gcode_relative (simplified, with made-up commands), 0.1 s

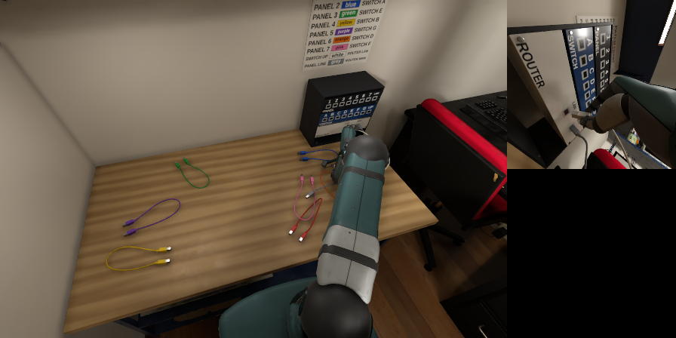R 677 -453 910, 66 -70 -27, 38 0 93, 1, tips 16 34 124, 16 55 126, 7 45 63. Base. Head -15 49. Camera 16 153 1562, 64 -17 -75, -26 -97 0

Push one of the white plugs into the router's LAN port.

G91 G1 X0.3 Y0.4 Z-0.3 A-0.1 B-0.3 C0.3 S0.0
